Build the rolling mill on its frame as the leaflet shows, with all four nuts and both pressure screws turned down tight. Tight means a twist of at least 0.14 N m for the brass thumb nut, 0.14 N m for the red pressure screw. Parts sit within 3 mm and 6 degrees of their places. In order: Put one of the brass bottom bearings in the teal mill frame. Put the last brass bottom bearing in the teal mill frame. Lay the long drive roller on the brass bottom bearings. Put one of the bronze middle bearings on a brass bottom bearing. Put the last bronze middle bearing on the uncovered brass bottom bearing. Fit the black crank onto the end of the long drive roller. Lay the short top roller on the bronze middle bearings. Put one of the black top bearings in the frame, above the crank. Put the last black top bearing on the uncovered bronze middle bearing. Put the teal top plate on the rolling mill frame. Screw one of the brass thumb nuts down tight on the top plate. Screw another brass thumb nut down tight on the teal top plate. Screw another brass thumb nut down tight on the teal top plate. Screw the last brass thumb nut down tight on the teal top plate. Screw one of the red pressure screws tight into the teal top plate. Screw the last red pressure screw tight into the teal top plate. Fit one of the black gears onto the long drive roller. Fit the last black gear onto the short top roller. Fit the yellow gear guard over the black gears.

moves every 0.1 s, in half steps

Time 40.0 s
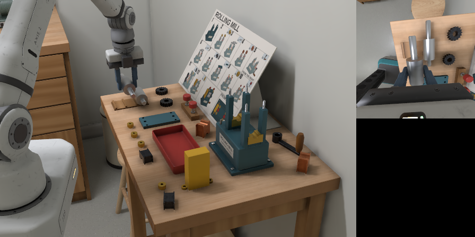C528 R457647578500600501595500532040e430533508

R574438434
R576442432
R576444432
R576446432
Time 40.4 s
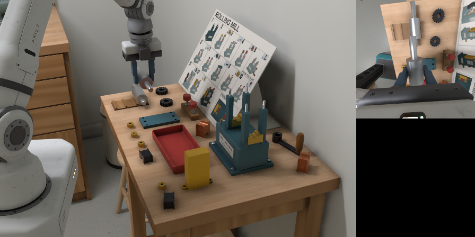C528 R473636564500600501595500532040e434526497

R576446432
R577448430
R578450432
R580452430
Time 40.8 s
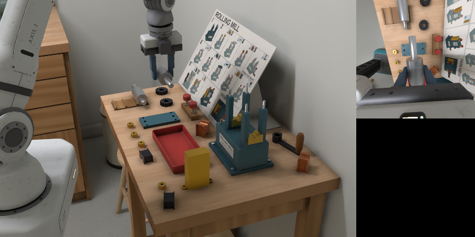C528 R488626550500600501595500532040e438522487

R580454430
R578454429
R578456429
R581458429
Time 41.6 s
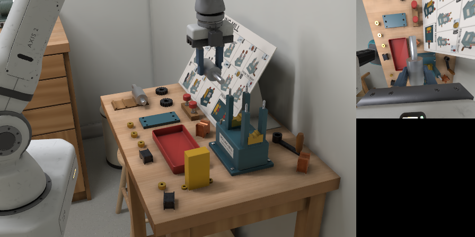C528 R521611521500600500595500532040e448521474

R579472427
R575478429
R566490437
R553504448
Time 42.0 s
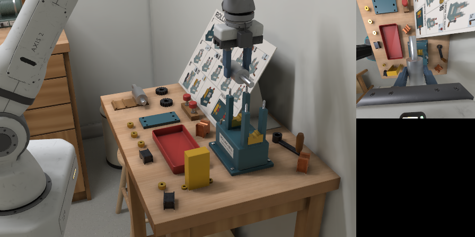C528 R535608509500600500595500532040e455524470

R534526466
R516538482
R504538495
R498524499
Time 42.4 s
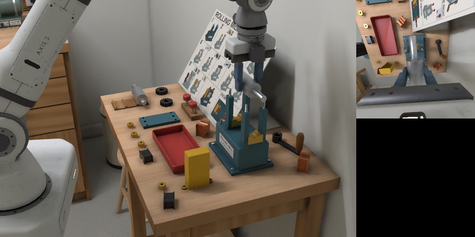C528 R541615503500600500595500532040e460527469

R498508499
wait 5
R497494500
hold
hold
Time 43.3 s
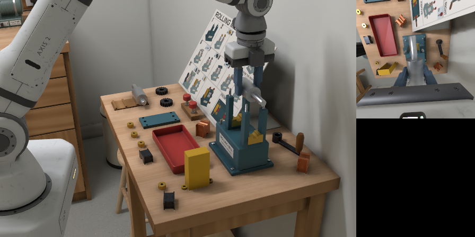C528 R541617503500600500595500532040e460527469

hold
R498506499
R497524498
R497546498
R498560499
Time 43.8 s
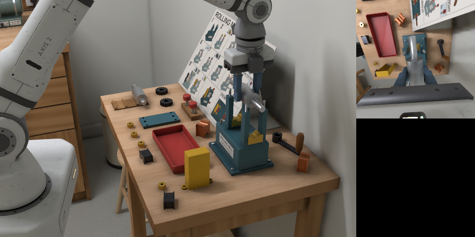C528 R541622502500600500595500532040e462528470

R499562502
R499554502
R497538500
R498524499
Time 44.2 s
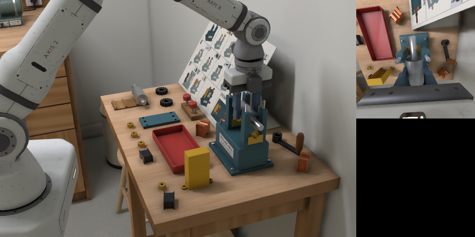C528 R541635503500600500595500532040e466532472

R498508499
hold
hold
hold
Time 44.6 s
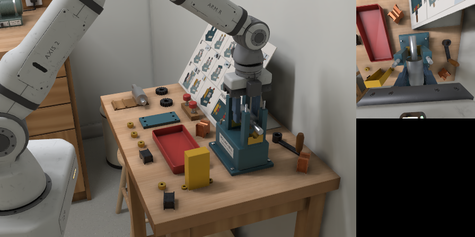C528 R541637503500600500595500532040e466532472

hold
R498496499
R498502499
R498506499
R500506500
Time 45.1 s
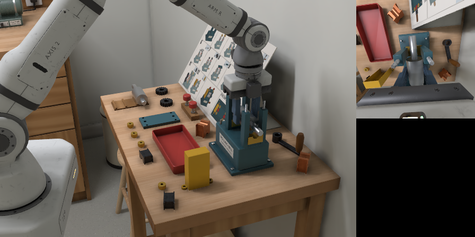C528 R541638502500600500595500532040e467533472

R500506500
R498506499
R498506499
R498506499
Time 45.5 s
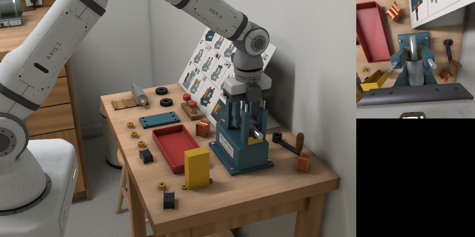C528 R541640502500600500595500532040e468534472

R500506500
R497506500
R499502502
hold
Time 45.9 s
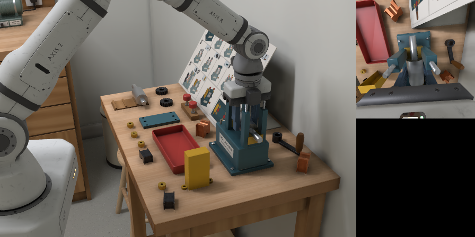C528 R541643503500600500595500532040e469534473

R500494500
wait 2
R498498499500500500510
R498498499500500500508
hold
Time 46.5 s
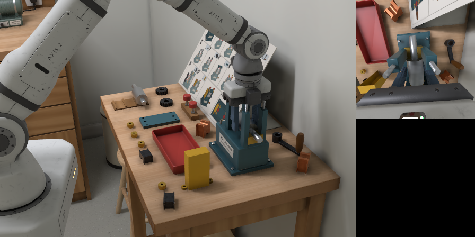C528 R541643503500600500595500532047e469534473

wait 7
R500500500
hold
hold
R500500500
hold
hold
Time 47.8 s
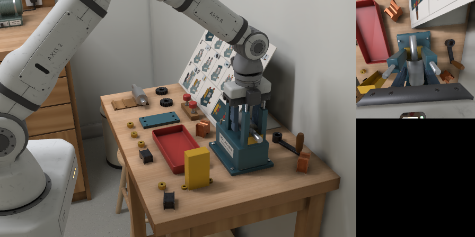C528 R541643502500600500595500532048e469535473

R500484500
R500464500
R500440500
R502430501
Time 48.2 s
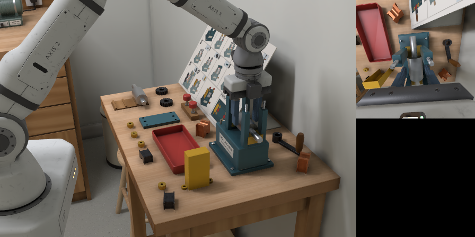C528 R541636502500600500595500532048e467532472

R511434506500506500500
R521448512500512500500
R549474512499528502500
R574498506499544502497
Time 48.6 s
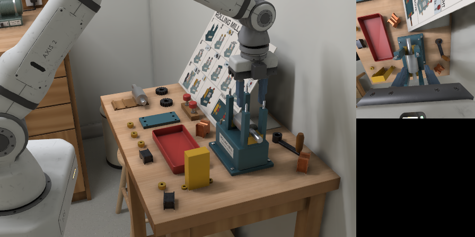C528 R544626504501600500597499526048e467532472

R596522491500560500500
R602538476501568498500
R598550465500570497500
R589562457500564497500
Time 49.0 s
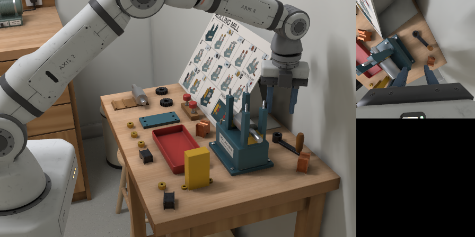C528 R565632501500600500598500478045e481547472

R576572455500542497500
R560578453501520498500
R538574464
R521566476
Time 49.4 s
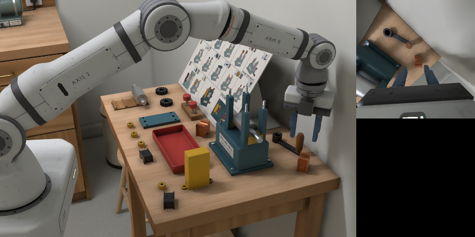C528 R578647492500600500591500459045e492562469

R509550489
R501536496
R500516500
hold
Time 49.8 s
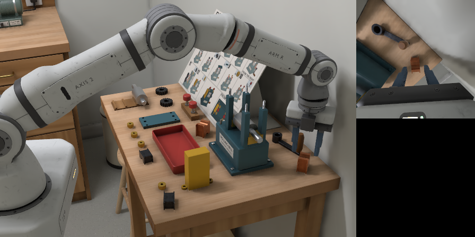C528 R579655491501600500591499459045e494566469

hold
hold
R500510500
R500520500
R498530499
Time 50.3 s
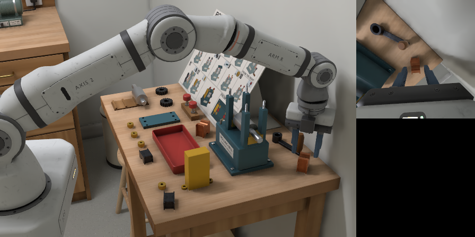C528 R579657491501600500591499459045e494567469

R500530500
R497524500
R499518502
R500510500
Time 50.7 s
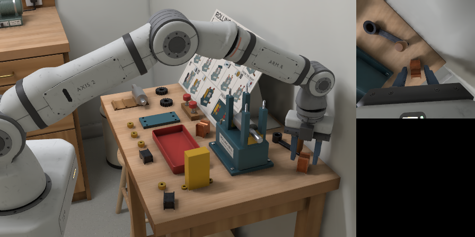C528 R579662491501600500591499459045e495569469

hold
hold
R498498499500502500460
R497498500500502500460
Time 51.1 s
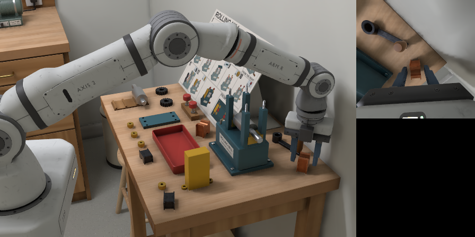C528 R579662491501600500591499459045e495570469

R500500500500500500460
R500500500500500500460
R500500500500500500467
hold
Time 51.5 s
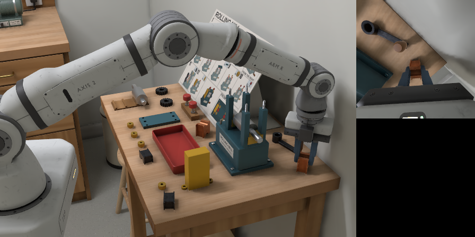C528 R579662491501600500591499459026e495570469

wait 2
R500484500
R498466499
R494440498500504500500
R487420497500510500500
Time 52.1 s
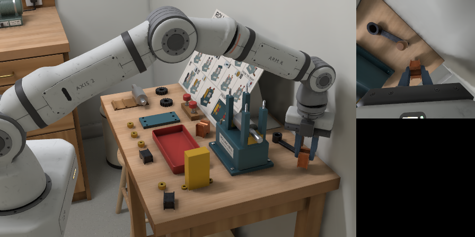C528 R579657490501600500591499458026e494566469

R478402496500520500500
R471392495500532500500
R462390493500540500500
R458392493500542500500
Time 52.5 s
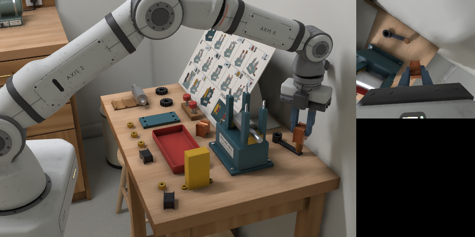C528 R574639490501600500583499444026e486552467

R454394494499544502500
R451396495499544502500
R445400496500544500500
R438404498500544500500
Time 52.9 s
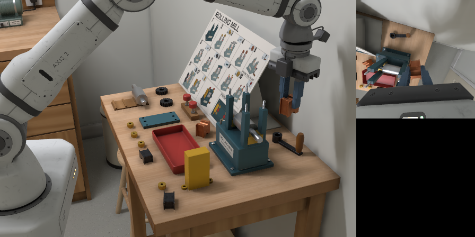C528 R563616488501600500559499419026e475538465

R433414501500542500500
R433432509500536500500
R437462512502526501500
R448490515502516501500
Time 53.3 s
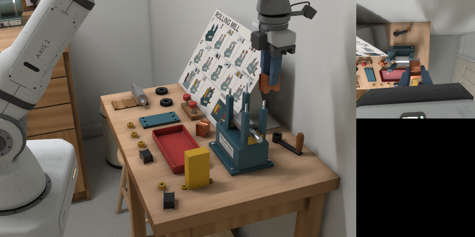C528 R550603489502600500537500407026e462527463

R463522512499510502500
R478540508499506502500
R491540505
R496530502
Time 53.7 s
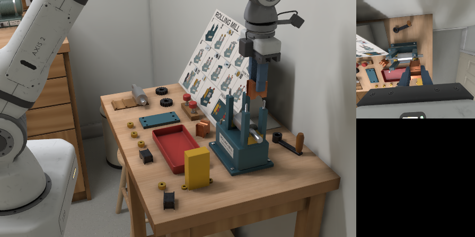C528 R545609491501600500532500405026e460525464

R497514500
hold
hold
R501498498
R501502498
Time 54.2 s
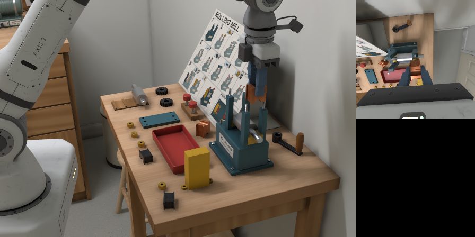C528 R545611491501600500532500405026e460525464

R501506498
R500510500
R500510500
R499510502
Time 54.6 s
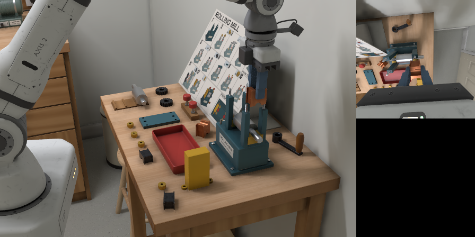C528 R545613491500600500532500405026e461526464

R500508500
R498508499
R498510499
R497510500
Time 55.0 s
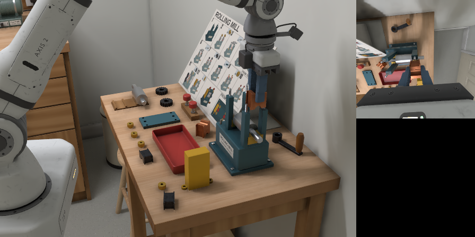C528 R545616491501600500532500405026e462526465

R499510502
R500508500
R500508500
R500510497
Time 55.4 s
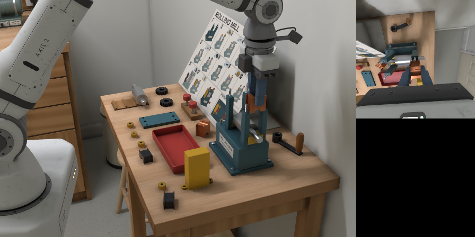C528 R545618491501600500532500405026e462527465

R498510499
hold
hold
hold
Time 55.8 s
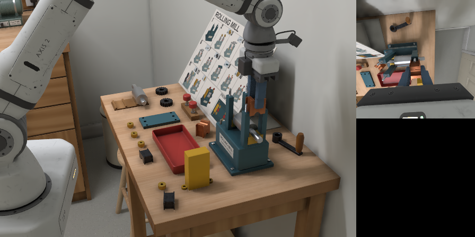C528 R545620491500600500532500405026e463527465

R500512497
R500526497
R500544497
R501550498
